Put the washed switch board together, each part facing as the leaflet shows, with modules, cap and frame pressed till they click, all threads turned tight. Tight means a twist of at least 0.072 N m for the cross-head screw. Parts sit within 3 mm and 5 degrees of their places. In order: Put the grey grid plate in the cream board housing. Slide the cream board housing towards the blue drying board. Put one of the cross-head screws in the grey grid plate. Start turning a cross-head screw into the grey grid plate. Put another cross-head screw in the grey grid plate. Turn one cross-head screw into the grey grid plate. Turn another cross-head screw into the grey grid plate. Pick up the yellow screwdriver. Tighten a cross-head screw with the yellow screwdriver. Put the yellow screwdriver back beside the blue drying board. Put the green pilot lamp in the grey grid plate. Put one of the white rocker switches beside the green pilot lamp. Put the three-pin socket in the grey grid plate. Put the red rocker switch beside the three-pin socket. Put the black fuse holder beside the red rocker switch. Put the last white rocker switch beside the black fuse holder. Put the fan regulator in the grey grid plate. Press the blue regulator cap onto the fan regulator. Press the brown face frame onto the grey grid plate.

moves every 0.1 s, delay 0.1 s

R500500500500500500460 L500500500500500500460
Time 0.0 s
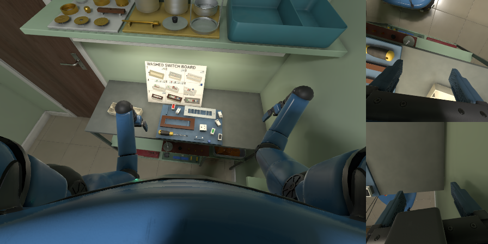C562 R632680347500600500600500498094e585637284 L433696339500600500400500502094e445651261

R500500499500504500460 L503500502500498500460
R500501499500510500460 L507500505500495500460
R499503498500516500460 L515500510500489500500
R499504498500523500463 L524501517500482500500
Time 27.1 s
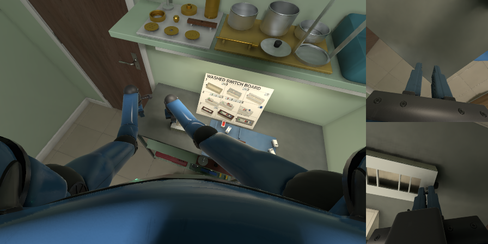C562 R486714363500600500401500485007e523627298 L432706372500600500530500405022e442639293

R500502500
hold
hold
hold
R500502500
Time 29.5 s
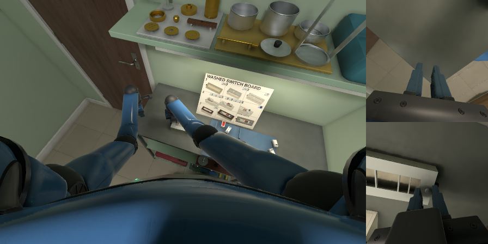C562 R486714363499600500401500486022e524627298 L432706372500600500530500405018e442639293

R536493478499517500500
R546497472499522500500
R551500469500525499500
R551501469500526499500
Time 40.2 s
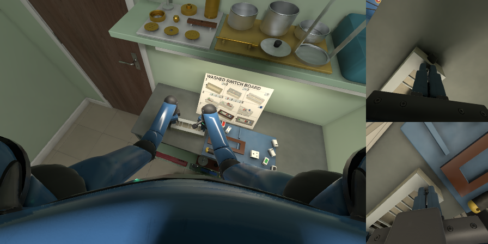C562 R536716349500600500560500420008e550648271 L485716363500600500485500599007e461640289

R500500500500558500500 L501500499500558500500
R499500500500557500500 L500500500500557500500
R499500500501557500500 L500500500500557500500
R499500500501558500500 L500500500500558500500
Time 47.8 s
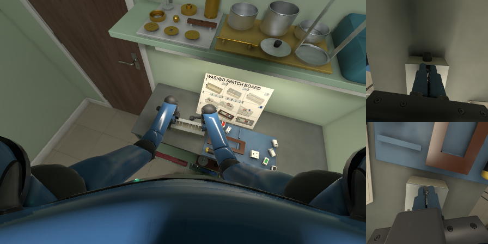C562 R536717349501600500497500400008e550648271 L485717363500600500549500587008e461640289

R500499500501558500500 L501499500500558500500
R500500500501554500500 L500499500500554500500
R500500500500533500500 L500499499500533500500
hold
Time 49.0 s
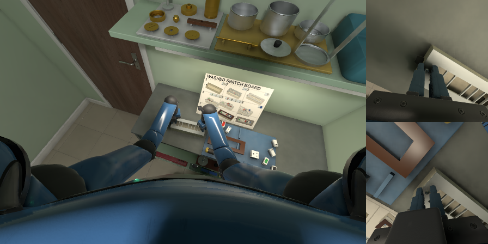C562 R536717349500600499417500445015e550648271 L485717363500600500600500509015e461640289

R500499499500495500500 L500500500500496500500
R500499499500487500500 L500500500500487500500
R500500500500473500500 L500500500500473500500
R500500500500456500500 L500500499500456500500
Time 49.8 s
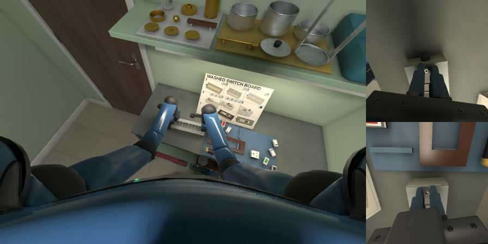C562 R536717349501600500499500400015e550648271 L485717363500600500549500587015e461641288

R500499500500442500500 L500500499499442500500
R500500499500442500500 L500500500499442500500
R500500499500443500500 L500500500500442500500
R500500500499443500500 L500500500500443500500
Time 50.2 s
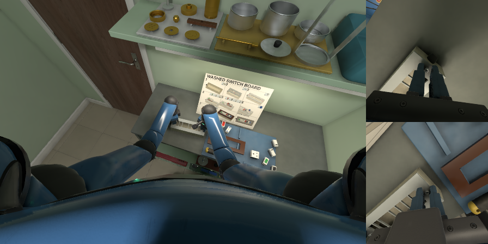C562 R536717349500600501577500436015e550648270 L485717363500600500462500593015e461640289

R500500500499442500500 L500499500500442500500
R500499500500442500500 L500499500500442500500
R500499500500442500500 L500500500500443500500
R500500500500443500500 L500500500500443500500
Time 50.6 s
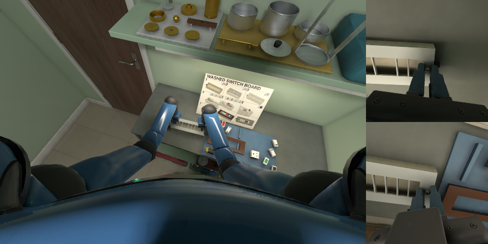C562 R536717349500600500598500520015e550648270 L485717363500600500404500529015e461641288

R500500500500443500500 L500499500500442500500
R500500500500442500500 L500499499500442499500
R500499500500442500500 L500500500500442499500
R500499500500442500500 L500500500500442500500
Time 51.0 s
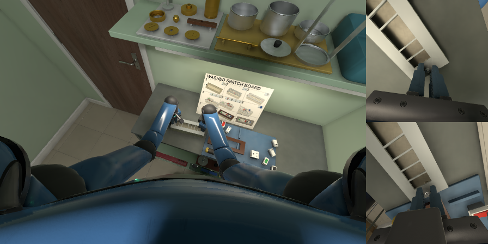C562 R536717349500600500547500588015e550648271 L485717363500600500417500444015e461641288

R500500499500442500500 L500500500500442500500
R500500499500442500500 L500500499500442500500
R500500500500442500500 L500500499500442500500
R500499500500442500500 L500499500500443500500
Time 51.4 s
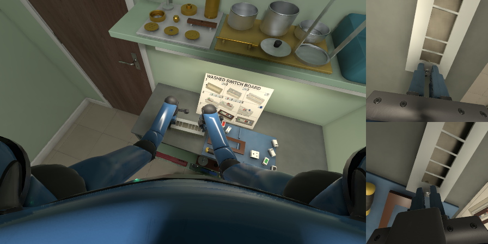C562 R536717349500600500460500592015e550648271 L485717363500600500492500400015e461640288

R500499500500443500500 L500499500500443500500
R500500500500443500500 L500500500500442500500
R500500500500455500500 L500500500500455500500
R500500500501479500500 L500499500500479500500
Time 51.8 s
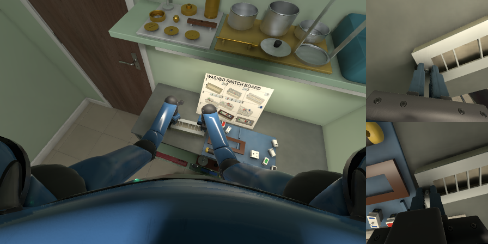C562 R536717349500600499405500530015e550648271 L485717363500600500570500429015e461640289

hold
R500499499500500500500
hold
R500500500
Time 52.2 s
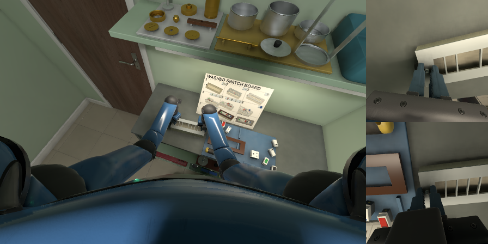C562 R536717349500600500402500520015e550648271 L485717363500600500577500436015e461640289

R500500500500500500485 L500500500500500500485
hold
hold
hold
hold
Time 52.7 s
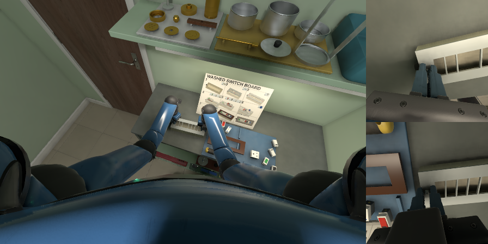C562 R536717349500600500402500520008e550648271 L485717363500600500577500436008e461640289

hold
R500500500500505500500 L500500500500505500500
R500500500500513500500 L500500500500513500500
R500500500500527501500 L500500500500527500500
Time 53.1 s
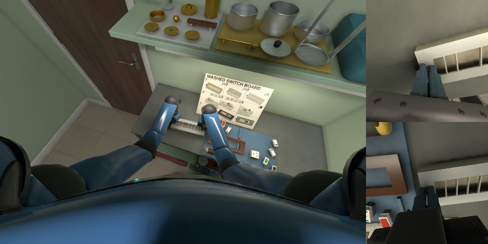C562 R536717349500600500403500526008e550648271 L485717363500600500573500432007e461640289

R500500500500544501500 L500500500500544500500
R500500500500554500500 L500500500500554500500
R500500500500557500500 L500500500500557500500
R500500500500558500500 L500500500500558500500
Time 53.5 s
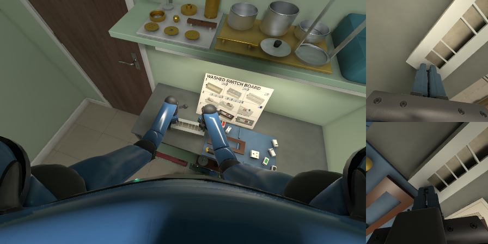C562 R536717349500600500451500587008e551648270 L485717363500600500502500400007e461640289

R500500500499558500500 L499500500500558500500
R500500500499558500500 L499500500500558500500
R500500500500558500500 L500500500500558500500
R500500500500558500500 L500500500500558500500
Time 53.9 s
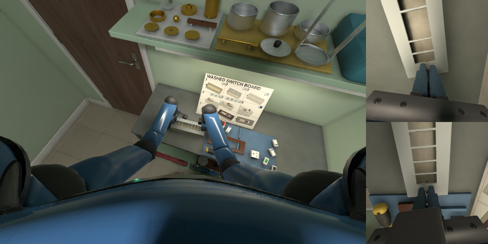C562 R536717349500600500538500593008e551648271 L485717363500600500423500436007e461640289

R500500500500558500500 L500500500500558500500
R500500500500557500500 L500500500500557500500
R500500500500557500500 L500500500500557500500
R500500500500558500500 L500500500500558500500
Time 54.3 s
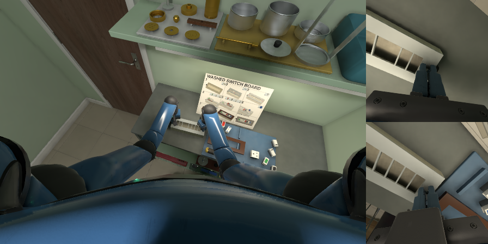C562 R536717349500600500592500540008e551648271 L485717363500600500400500508007e461640289

R500500500500558500500 L501500500500558500500
R500500500500557500500 L501500500500557500500
R500500500500558500500 L501500500500558500500
R500500500500558500500 L501500499500558500500
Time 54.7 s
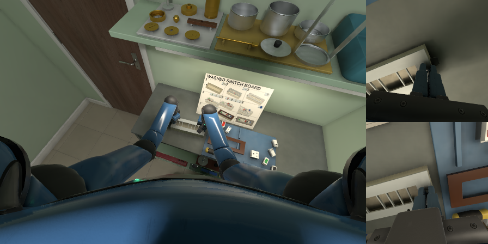C562 R536717349500600500589500454008e551648271 L485717363500600500444500583007e461640289

R500500500500558500500 L501500499500558500500
R500500500500557500500 L501500499500558500500
R500500500500557500500 L501500499500558500500
R500500500501558500500 L501500499500558500500
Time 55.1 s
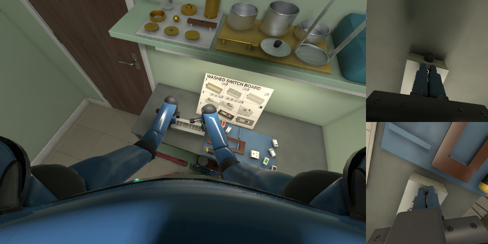C562 R536717349501600499520499402008e550648271 L485717363500600500529500596007e461640289

R500500500501558500500 L501500500500557500500
R499500500500558500500 L501500500500558500500
R499500500500558500500 L501500499500558500500
R499500500500544500500 L500500499500544499500
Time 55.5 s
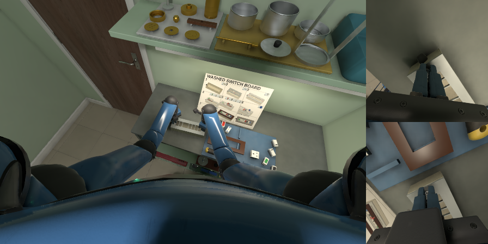C562 R536717349501600500436500423008e550648271 L485717363499600500593500538007e461640289

R499500500500521501500 L500500499500521499500
hold
hold
R500500500500500500510 L500500500500500500510
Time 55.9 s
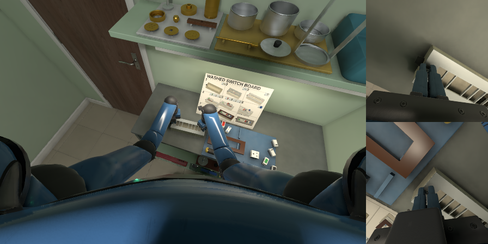C562 R536717349500600499416500445008e550648271 L485717363500600500600500509007e461641288

R500500500500500500507 L500500500500500500508
hold
hold
hold
hold
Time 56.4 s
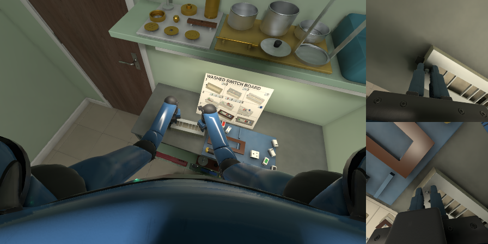C562 R536717349500600499416500445015e550648271 L485717363500600500600500509015e461641288

R500500499500498500500 L500500500500498500500
R500500499501491500500 L500500499500491500500
R500499500501481500500 L500499499500481500500
R500499500500464500500 L500499500500465500500
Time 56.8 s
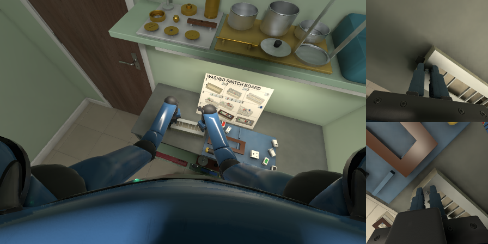C562 R536717349500600500422500437015e550648271 L485717363500600500598500519015e461641288

R500500500500449500500 L500500500500450500500
R500500500500444500500 L500500500500443500500
R500500500500443500500 L500500500500442500500
R500500500500442500500 L500500500500443500500
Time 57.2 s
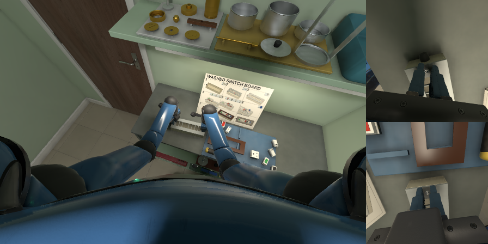C562 R536717349500600500487500401015e550648270 L485717363500600500558500582015e461641288

R500499500500442500500 L500499500500443500500
R500499500500442500500 L500499500500442500500
R500500500500442500500 L500500500500442499500
R500500499500443500500 L500500499500442499500
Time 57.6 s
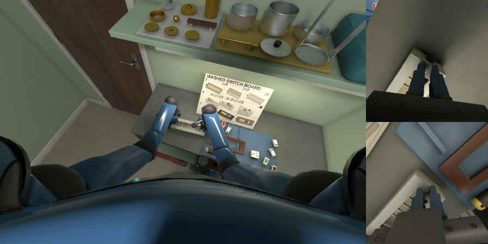C562 R536717349500600500569500428015e550648271 L485717363500600500473500596015e461640289

R500500500500443500500 L500500499499442500500
R500500500500442500500 L500500500499442500500
R500499500500442500500 L500499500500442500500
R500499499500442500500 L500499500500442500500
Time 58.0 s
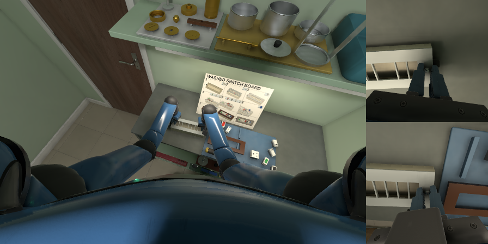C562 R536717349500600500600500508015e551648271 L485717363500600500408500539015e461640289

R500500499500442500500 L500500500500443500500
R500500500500442500500 L500500500500442500500
R500500500501442500500 L500499500500442500500
R500500500501442500500 L500499500500442500500
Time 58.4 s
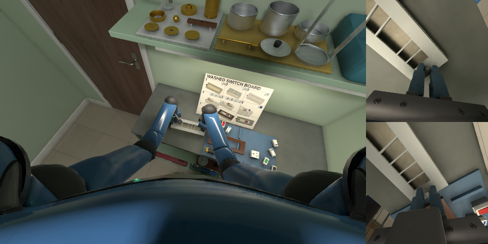C562 R536717349500600500556500583015e551648271 L485717363500600500412500453015e461640289

R500500500500442500500 L500500500500442500500
R500499500500443499500 L500500500500443500500
R500499500500443500500 L500500500500443500500
R500500499500442500500 L500499500500442500500
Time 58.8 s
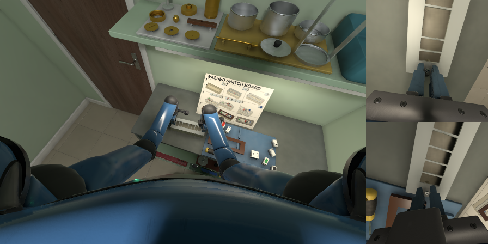C562 R536717349500600500471500596015e550648271 L485717363500600500480500402015e461640289

R500500500500442500500 L500499500501442500500
R500500500500442500500 L500500499501442500500
R500499500500446500500 L500500499500446500500
R500499499500467500500 L500500500500467500500
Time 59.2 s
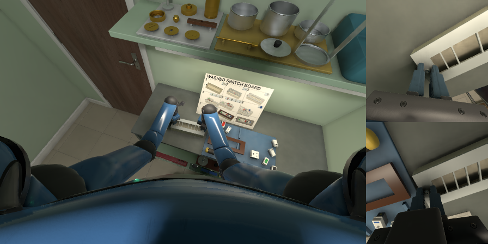C562 R536717349500600499404500529015e550648271 L485717363500600500570500429015e461640289

L500500500500489500500
R500500500
hold
R500500500500500500485 L500499500500500500485
hold
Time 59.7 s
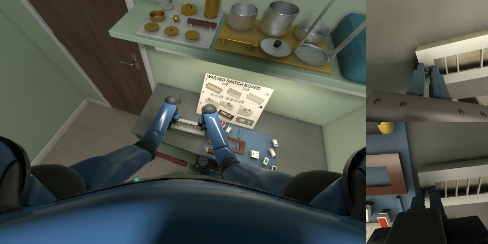C562 R536717349500600499402500520015e550648271 L485717363500600500577500436015e461640289

hold
hold
L500500500
hold
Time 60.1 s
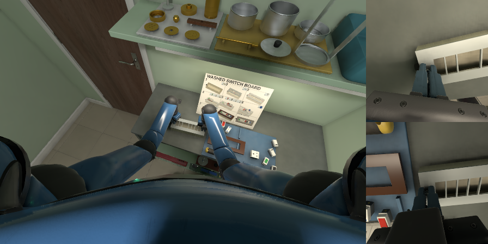C562 R536717349500600499402500520008e550648271 L485717363500600500577500436008e461640289

R500500500500501500500 L500500500500502500500
R500500500500509500500 L500500500500509500500
R500500500500519500500 L500500500500519500500
R500500500500536500500 L500500500500536500500
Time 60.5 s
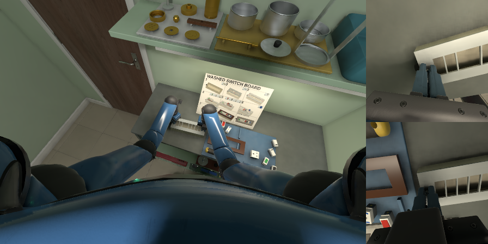C562 R536717349500600499405500530008e550648271 L485717363500600500570500429007e461640289

R500500500500551500500 L500500500500550500500
R500500500500556500500 L500500500500556500500
R500500500500557500500 L500500500500558500500
R500500500500558500500 L500500500500558500500
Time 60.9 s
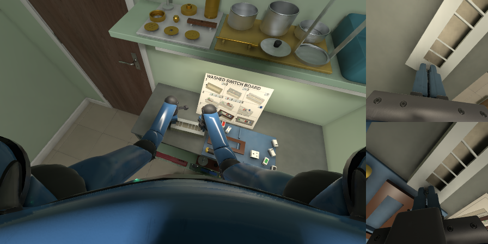C562 R536717349500600500452500587008e550648271 L485717363500600500501500400007e461640289

R500500500500558500500 L499500500500557500500
R500500500500557500500 L499500500500558500500
R500500500500557500500 L500500500500558500500
R500499499500558500500 L500500500500557500500
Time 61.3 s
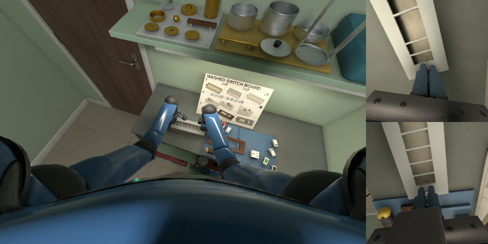C562 R536717349500600500547500588008e550648271 L485717363500600500416500445007e461640289

R500499499500558500500 L500500500500558500500
R500500500500558500500 L500500500500558500500
R500500501500558500500 L500500500500557500500
R500499500500558500500 L500500500500558500500
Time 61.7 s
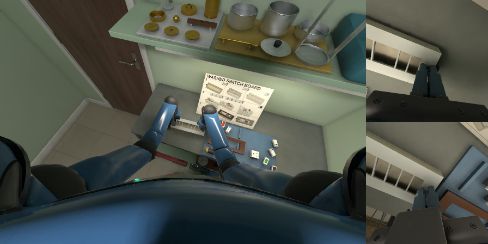C562 R536717349500600500596500529008e551648270 L485717363500600500402500519007e461640289

R500499500500557500500 L500500500500558500500
R500500500500557500500 L501500500500558500500
R500500500500558500500 L501500500500558500500
R500499500500558500500 L501500499500558500500
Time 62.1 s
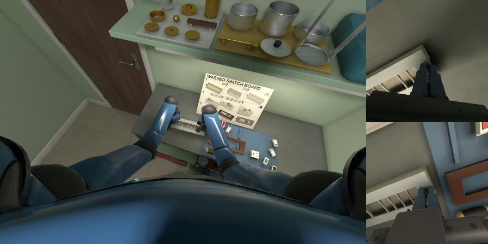C562 R536717349500600500583500444008e551648270 L485717363500600500453500588007e461640289

R499499500500558500500 L501500499500558500500
R499499500500558500500 L501500499500558499500
R499500500500558501500 L501500499500558499500
R499500501501557501500 L501500499500557500500
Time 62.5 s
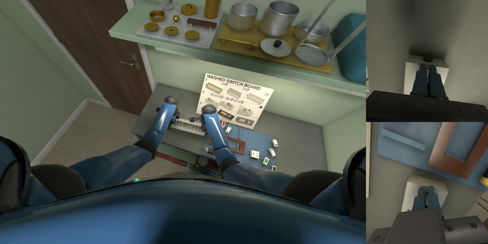C562 R536717348501600499509499400008e550648271 L485717363500600500540500592007e461640289

R499499501501558500500 L501500499500558500500
R499499500500558500500 L501500499500558500500
R499500500500553500500 L501500500500554499500
R499500500500533500500 L500500500500533499500
